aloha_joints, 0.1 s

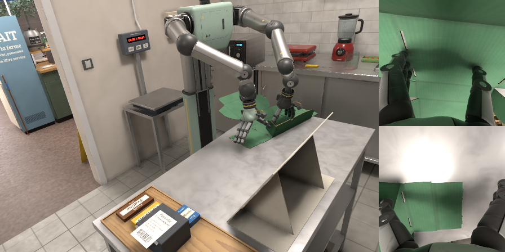R joints 82 26 -115 74 -52 -8 -132, 635 -194 901, 22 0 -98, 2 -100 0, 126, tips 0 -102 125, 23 102 129, 0 103 129, -23 102 129. L joints 81 -3 -129 44 -63 28 -126, 573 75 880, -20 3 -98, 2 -100 -3, 126, tips 0 75 146, 23 -73 147, 0 -74 147, -23 -74 147. Torso joints 885. Base. Camera 1393 -991 1516, -78 45 -44, 55 83 -11
[1.407, -0.057, -2.256, 0.764, -1.105, 0.491, -2.192, 1.00, 0.000, 0.075, 0.146, 0.023, -0.073, 0.147, 0.000, -0.074, 0.147, -0.023, -0.074, 0.147, 1.437, 0.458, -2.011, 1.288, -0.916, -0.148, -2.309, 1.00, 0.000, -0.102, 0.125, 0.023, 0.102, 0.129, 0.000, 0.103, 0.129, -0.023, 0.102, 0.129, 0.885, 0.000, 0.000, 0.000]

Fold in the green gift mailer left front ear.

[1.389, -0.056, -2.262, 0.741, -1.085, 0.517, -2.215, 1.00, 0.000, 0.073, 0.146, 0.023, -0.055, 0.152, 0.000, -0.074, 0.147, -0.023, -0.073, 0.147, 1.406, 0.352, -2.006, 1.165, -0.917, -0.121, -2.310, 1.00, 0.000, -0.103, 0.124, 0.023, 0.103, 0.129, 0.000, 0.103, 0.129, -0.023, 0.103, 0.129, 0.885, 0.000, 0.000, 0.000]
